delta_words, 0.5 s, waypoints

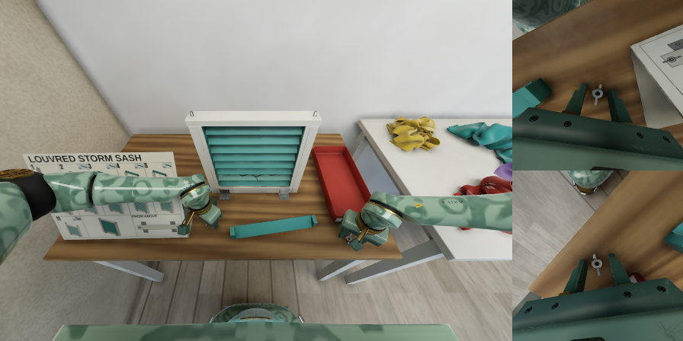R 313 587 194, 0 100 0, -85 0 53, 40. L -165 587 252, 0 100 0, -83 0 56, 40. Base. Head 0 50. Camera 1321, 0 77 64, 100 0 0

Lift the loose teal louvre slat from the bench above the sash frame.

R left 4 up 39 away 1 cw 8 open 5 L left 11 up 61 near 2 cw 4 B500500500 E501500
